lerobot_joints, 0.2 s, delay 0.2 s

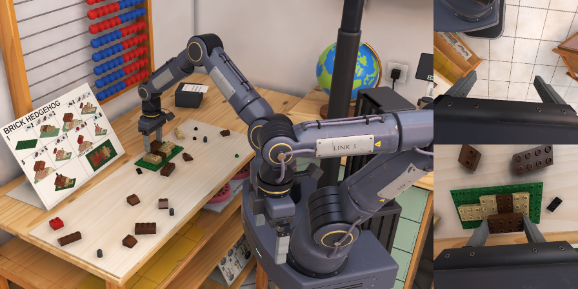R joints 51 41 -7 73 -9 50 -6, 352 -637 64, 0 0 -100, 70 72 0, 62. L joints -14 -22 -5 121 -22 85 13, 241 270 337, 0 0 -100, 0 100 0, 110. Torso joints 535. Base. Camera 564 1016 1021, -23 -83 -50, -97 26 1
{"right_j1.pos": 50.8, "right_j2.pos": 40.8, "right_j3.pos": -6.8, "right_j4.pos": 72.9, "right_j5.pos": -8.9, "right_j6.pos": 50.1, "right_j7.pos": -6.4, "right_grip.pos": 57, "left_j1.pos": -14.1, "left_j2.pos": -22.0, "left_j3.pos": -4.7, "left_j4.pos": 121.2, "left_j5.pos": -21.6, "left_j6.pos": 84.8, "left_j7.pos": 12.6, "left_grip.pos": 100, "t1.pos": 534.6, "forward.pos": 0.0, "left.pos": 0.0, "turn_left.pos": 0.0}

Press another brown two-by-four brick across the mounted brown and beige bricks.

{"right_j1.pos": 51.0, "right_j2.pos": 41.7, "right_j3.pos": -6.9, "right_j4.pos": 72.8, "right_j5.pos": -8.8, "right_j6.pos": 49.1, "right_j7.pos": -6.4, "right_grip.pos": 48, "left_j1.pos": -14.1, "left_j2.pos": -22.0, "left_j3.pos": -4.7, "left_j4.pos": 121.2, "left_j5.pos": -21.6, "left_j6.pos": 84.8, "left_j7.pos": 12.6, "left_grip.pos": 100, "t1.pos": 534.6, "forward.pos": 0.1, "left.pos": 0.0, "turn_left.pos": 0.0}
